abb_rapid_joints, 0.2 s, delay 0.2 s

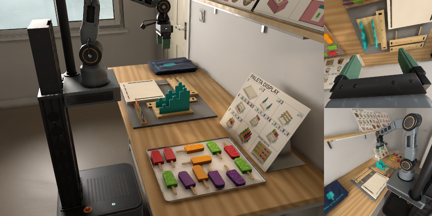R joints 10 2 110 0 68 -10, 425 -66 375, 0 0 -100, 0 100 0, 94. Torso joints 579. Base. Camera 13 -1536 775, 23 86 -45, 96 -27 -1
MoveAbsJ [10.3,1.5,110.3,0.0,68.1,-10.2], vmax, fine, tool0;
g_MoveTo 94.0;
Set_torso [579.1];
Set_base [0.0,0.0,0.0];

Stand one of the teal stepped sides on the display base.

MoveAbsJ [10.7,4.3,109.6,0.0,66.1,-10.6], vmax, fine, tool0;
g_MoveTo 54.0;
